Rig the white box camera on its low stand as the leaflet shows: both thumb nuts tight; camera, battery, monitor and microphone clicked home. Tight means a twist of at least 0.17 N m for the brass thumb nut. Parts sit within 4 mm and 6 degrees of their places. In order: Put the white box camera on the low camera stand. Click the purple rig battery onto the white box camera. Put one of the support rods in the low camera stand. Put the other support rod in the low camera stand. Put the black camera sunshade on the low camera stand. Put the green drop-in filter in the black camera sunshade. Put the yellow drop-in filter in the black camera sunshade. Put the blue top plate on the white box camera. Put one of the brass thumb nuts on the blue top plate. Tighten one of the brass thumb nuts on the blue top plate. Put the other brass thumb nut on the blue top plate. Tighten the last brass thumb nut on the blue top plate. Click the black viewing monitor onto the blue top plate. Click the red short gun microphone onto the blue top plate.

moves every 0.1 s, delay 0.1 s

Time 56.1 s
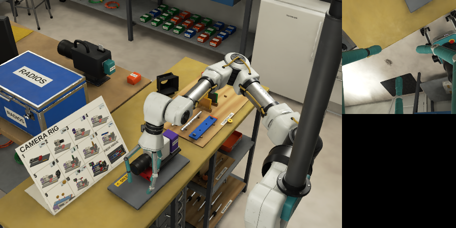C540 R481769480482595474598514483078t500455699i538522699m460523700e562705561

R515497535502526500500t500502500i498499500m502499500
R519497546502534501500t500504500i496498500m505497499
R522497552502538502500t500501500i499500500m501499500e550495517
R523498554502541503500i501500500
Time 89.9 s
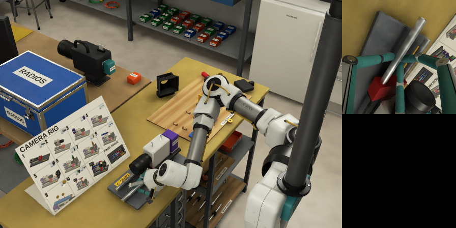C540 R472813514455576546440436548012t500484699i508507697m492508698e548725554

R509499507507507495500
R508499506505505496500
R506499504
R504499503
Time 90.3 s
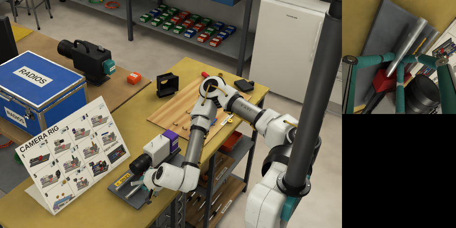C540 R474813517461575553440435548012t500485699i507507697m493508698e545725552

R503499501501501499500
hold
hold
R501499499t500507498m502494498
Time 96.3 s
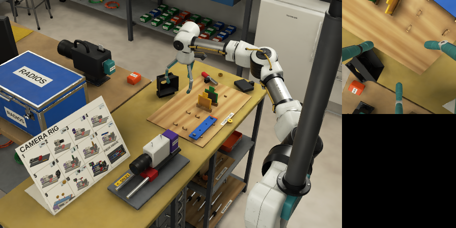C540 R517780645493599514445508417111t500438699i554531700m446531699e590705570

hold
hold
B500499500
B506496500
B518491500
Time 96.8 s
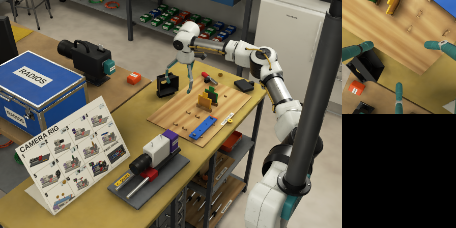C540 R517779645493599514445508417111t500438699i554531700m446531699e590705571

B532484500
B543478500
B549475501
B548476501
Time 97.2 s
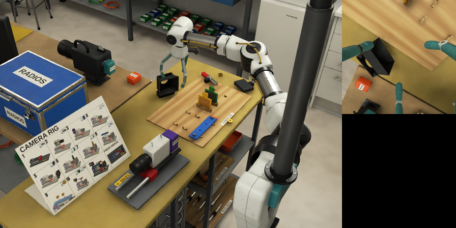C540 R507780661493599514445508417111t500438699i554531700m446531699e580705587

R502498498 B542480500
B531486500
B517493500
hold
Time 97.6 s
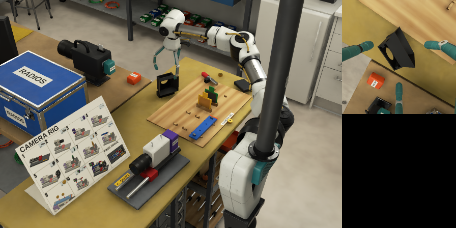C540 R500781676493599513445507417111t500438699i554531700m446531699e574704600

hold
hold
hold
hold
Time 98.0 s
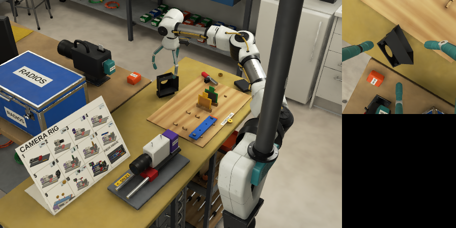C540 R500779674493599514445508417111t500438699i554531700m446531699e573704600

hold
hold
hold
hold
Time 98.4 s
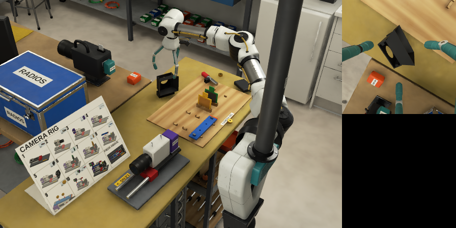C540 R500780675493599514445508417111t500438699i554531700m446531699e573705600

hold
R501501498
R501504498
R500509498
R500512498
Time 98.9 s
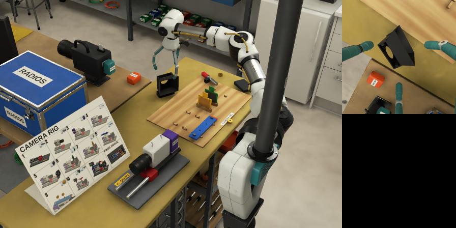C540 R500781675493599514445508417111t500438699i554531700m446531699e573705600

R500512498
R500510498
R500506498
hold
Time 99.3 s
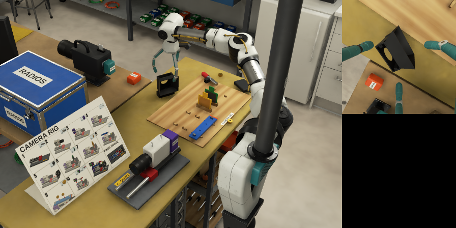C540 R500785675493599514445508417111t500438699i554531700m446531699e573707601

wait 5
R501498497
hold
hold
hold
R501502498
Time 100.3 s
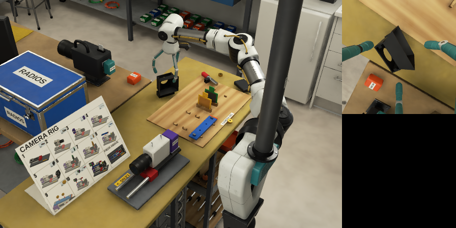C540 R500786675493599514445508417111t500438699i554531700m446531699e574707601

R501507498
R500515499
R500522500
R499526500
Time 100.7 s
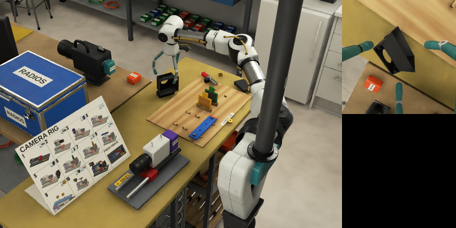C540 R500790675493599514445508417111t500438699i554531700m446531699e573709601

R499527500
R500526500e491513499
R500524500
R500522500
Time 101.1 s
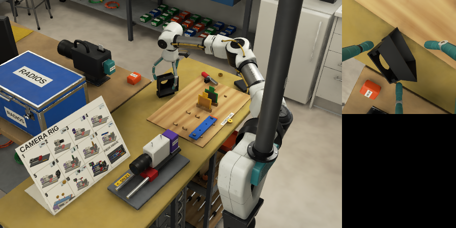C540 R500798676493599514445508417111t500438699i554531700m446531699e571713601

R500520499
R500516499
R500512498
R500506498
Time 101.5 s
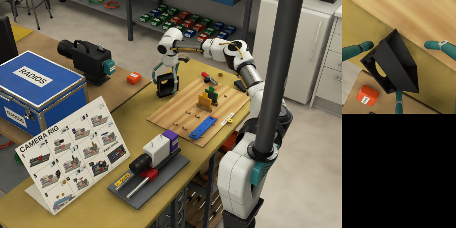C540 R500805676493599514445508417111t500438699i554531700m446531699e570716601

R501502498
hold
Rt500503500i498499500m503498500
Rt500509500i493496500m508495500
Rt500512500i490494500m511493500
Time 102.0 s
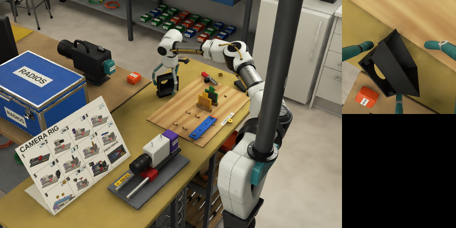C540 R500806676493599514445508417107t500440699i552530700m448530699e570716601

Rt500512500i490494500m511494500
Rt500499500i490494500m500500501
Rt500504500i495498500m506494500
Rt500514499i486492498m519486498
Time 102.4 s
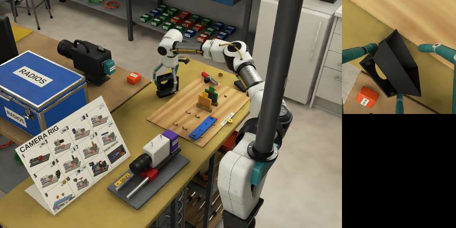C540 R500805676493599514445508417090t500446700i539522700m453529700e570716601

Rt500525497i477487495m530481495
Rt500526496i478487494m531479494
R501497498t500530495i483490495m532471493
R501494498i492495498m528466493
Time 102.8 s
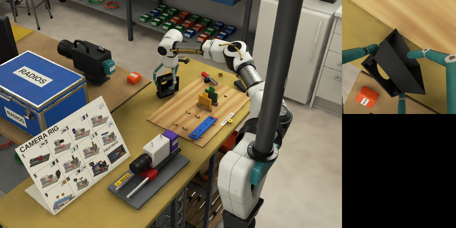C540 R500805676493599514445508417066t500451699i515509694m461534699e570716601

R501489498m525463493
R501482498t500526497i502501502m522464494
R500475497t500523497i505503502m518465495
R500471497t500522497i507504502m516467495
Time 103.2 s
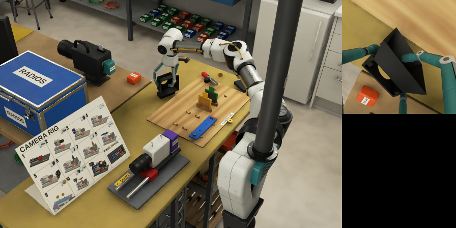C540 R500803676493599514445508417063t500451699i511506694m461534699e571715601

R500472497t500521498m516468496
R500478497t500525497i498499500m522465494
R500485497t500528496i494496498m527464492
Ri494496498m528464492
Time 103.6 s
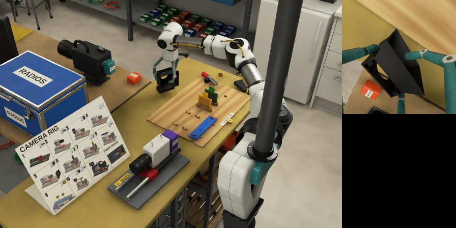C540 R500795676493599514445508417067t500450699i515508695m458531700e571712601

R501495498
Ri499500500m527463492e494498498
hold
Ri501501500m525463492
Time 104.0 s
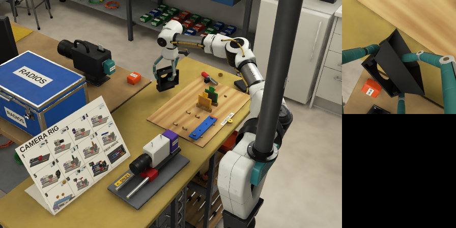C540 R500795676493599514445508417063t500450699i510506693m458531700e571711601

hold
hold
R499495492502501501500
R497491484503502502500t501528496i499499500m525462492
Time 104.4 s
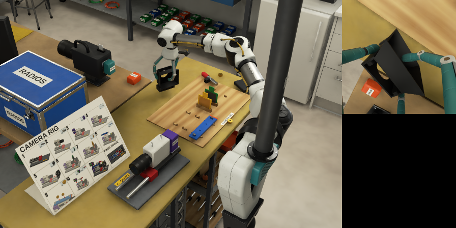C540 R500794676493599514445508417064t500450699i511506693m458531699e571710601

R494485470506504504500
R491480458508506507500
R488475445510507510500
R486471437510508512500
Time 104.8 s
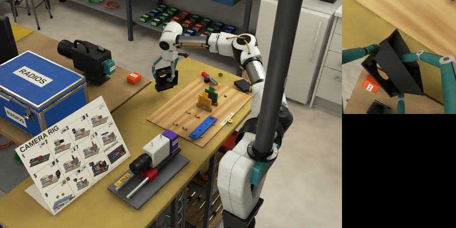C540 R497790668490597521441511420063t500450699i510506693m457531700e584707602

R485470433510508513500
R484470432509508514500e536496498
R483471432508508515500e530499498
R484472432507508516500e525498497
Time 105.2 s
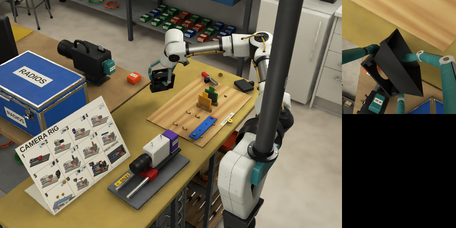C540 R492782649479592533432511427063t500450699i510506693m457531700e597705601

R484473432505508518500
R484475432503508518500
R483476432500508517500t501528496m524462492
R483476432497508515500
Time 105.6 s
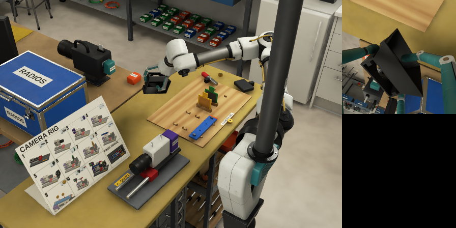C540 R486773629466585541425502434063t500450699i510506693m457531700e602705601

R482476431494509513500e493493500
R482476431491508511500e487488499
R481475432489508509500
R482476433488508508500
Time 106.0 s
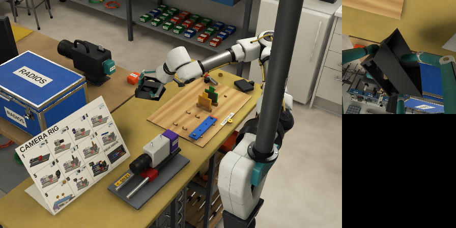C540 R480766608458582539420487442063t500450699i510506693m457530700e598702601

R482476434488508508500
R482476434488508507500e476483497
R482476434488507507500e475481495
R482476434488507506500e473479494
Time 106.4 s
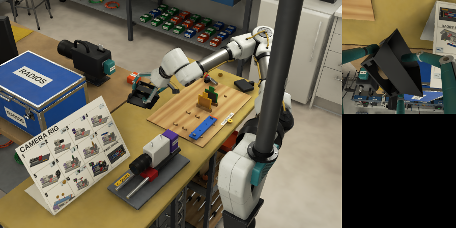C540 R474759588454583532417473452063t500450699i510506693m457530700e589696600

R482476434488506506500e472480492
R482476434487506505500e471480491
R482476433487506505500e470480490
R482475433487506505500e469480488
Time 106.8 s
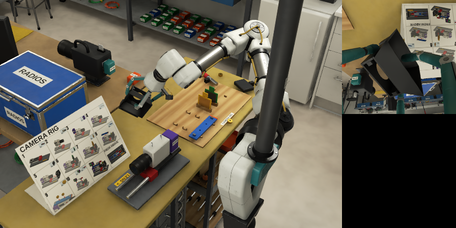C540 R468752567451584525416462462063t500450699i510506693m456530700e579689597

R482475432487506505500e467480486
R481476433487506504500e466480484
R481479434487506502500e464480482
R482484436488506500500e462482480
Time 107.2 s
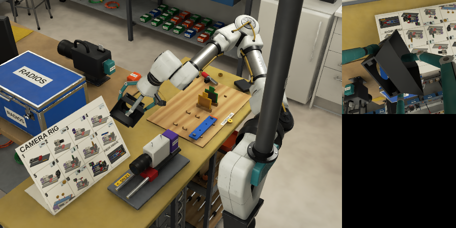C540 R462745546449584516415454474064t500450699i510506693m456530700e567682591

R483497441489507496500e458486478
R483512445490508493500e453492477
R484530451492509489500e448499475
R484543455493509486500e445506474
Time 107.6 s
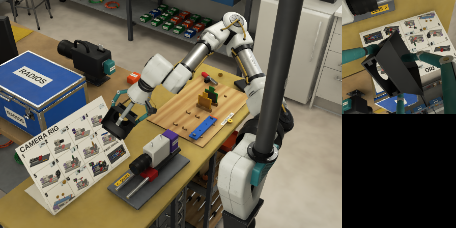C540 R456745527454588510412455486064t500450699i510506693m456530699e552678583

R485552457494510484500e442512471
R485556458495510484500e442516469
R485557458496510483500e441520465
R485558458498510483500e441523460
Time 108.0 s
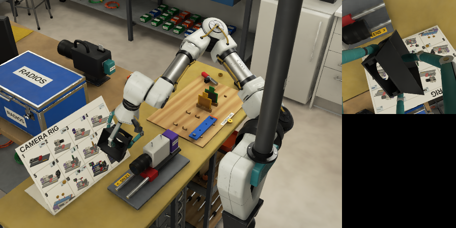C540 R453762514471595508404471499064t500450699i510506693m456530699e533682573

R485558458499511482500e441527455
R485558458501511482500e443531451
R487556461501511483500e448534451
R489552466502509484500e456535454
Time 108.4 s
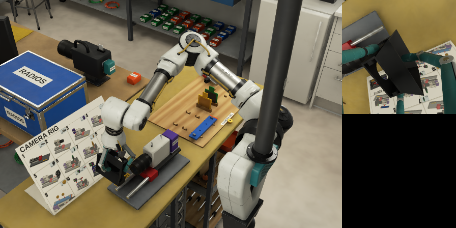C540 R449781502491599509401490511064t500450699i510506693m456530699e515690558

R494544476501507488500e468531466
R499535486501505491500
R503524495
R505515500
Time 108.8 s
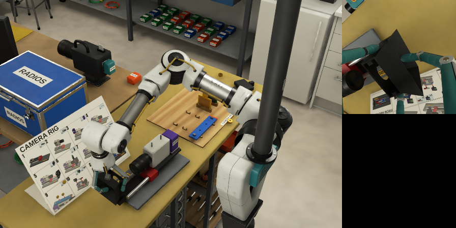C540 R448795494506599510402504518064t500450699i510506693m456530699e506699549

hold
hold
hold
hold
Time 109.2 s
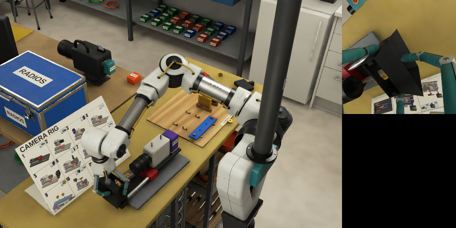C540 R449798495507599510402505519064t500450699i510506693m456530699e506700550

hold
hold
R500499500
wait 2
R501499500
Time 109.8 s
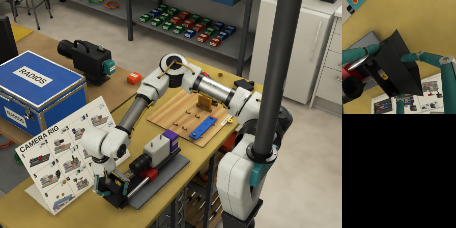C540 R449798495507599510402505519064t500450699i510506693m456530699e506700550

R502498501500499500500
R503498502500498500500
R503498504
R504498504500498500500
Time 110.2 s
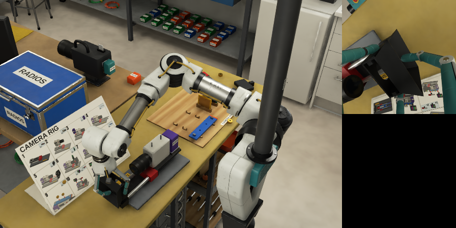C540 R449798496507599510402505518064t500450699i510506693m456530699e507700551

R504498504
R504498504
R504498504
R504498503
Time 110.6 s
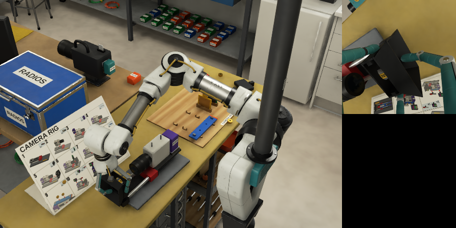C540 R450798498507599510401505516064t500450699i510506693m456530699e508700553

R503499502
R502499501
hold
hold
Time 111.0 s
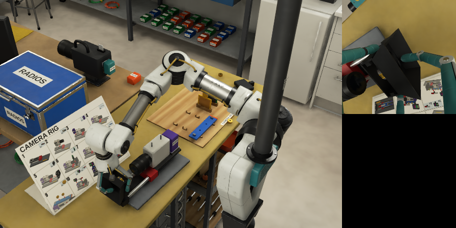C540 R451798499507599510401505517064t500450699i510506693m456530699e509700554

R501499499
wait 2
R500499498
R499499497
R498499496
R498499495
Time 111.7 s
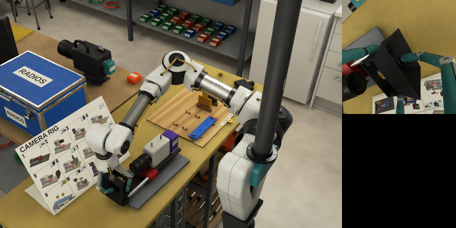C540 R451798498507599510401505517064t500450699i510506693m456530699e508700553

R498499495
R498499495
hold
R499498497
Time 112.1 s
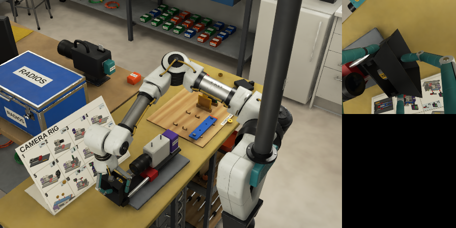C540 R450798497507599510402505517064t500450699i510506693m456530699e508700552

hold
hold
hold
hold
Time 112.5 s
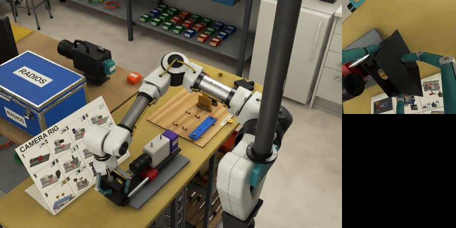C540 R450798497507599510402505517064t500450699i510506693m455530699e508700552

R500498498
R500498497501500499500
R499498496
hold
R501499497501500499500
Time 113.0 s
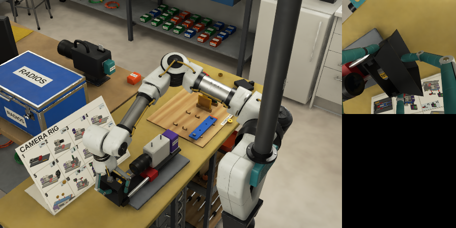C540 R450798497507599511402506517064t500450699i510506693m455530699e507700551

R503499500
R504498502
R504498504
R504498503
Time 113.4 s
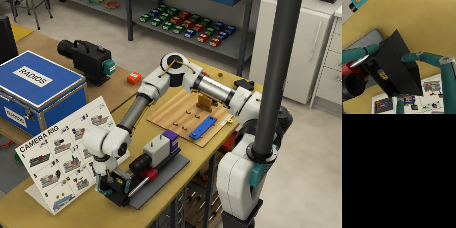C540 R451798497508599511402506517064t500450699i510506693m456530699e507700552

R503499502
Rt501528497m526464492
R501498500
hold
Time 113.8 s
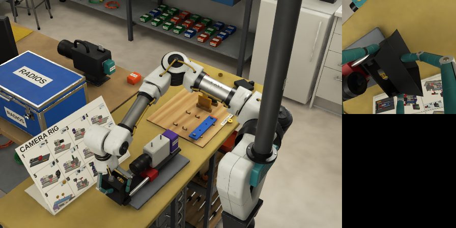C540 R451798498508599511402506517064t500450699i510506693m456530699e508700553

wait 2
R502499500
R504499503
R507499508e506496508
R510498512
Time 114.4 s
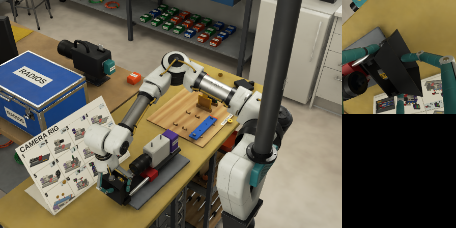C540 R452798499508599511402506517064t500450699i510506693m456530699e509700554

R513498515
R515498517
R515498518500500499500
R515498519
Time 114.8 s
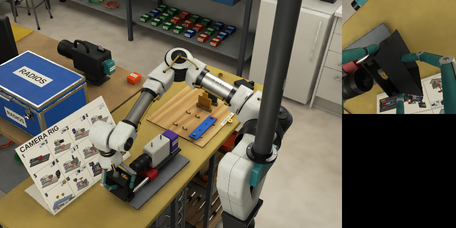C540 R456798504508599511402506517064t500450699i510506693m456530699e512698559

R515498518
R514498517
R513498514
R510498511
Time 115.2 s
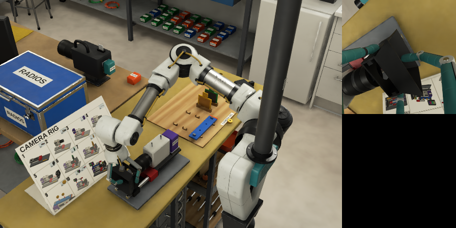C540 R460798510508599511402507517064t500450699i510506693m456530699e517698565

R507498507
R504498504
hold
hold
